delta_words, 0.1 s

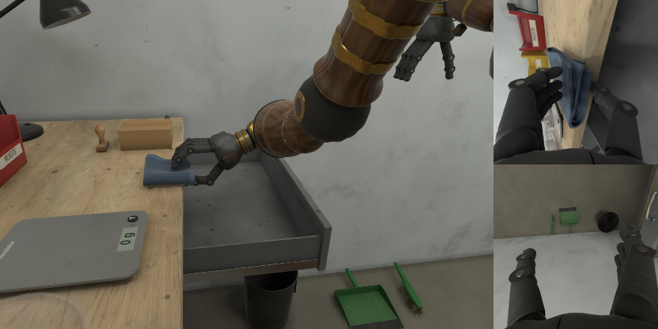R 506 131 915, 0 100 0, -98 0 -18, 126, tips 0 -75 145, 23 74 147, 0 74 147, -23 74 147. L -144 337 692, -89 41 -19, 40 91 8, 41, tips 0 30 145, 23 -29 147, 0 -29 147, -23 -29 147. Camera 585, 1 42 91, 100 -2 0

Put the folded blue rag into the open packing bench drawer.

R right 0 L up 15 near 1 close 9t500494500i500505500m500505500r500506500
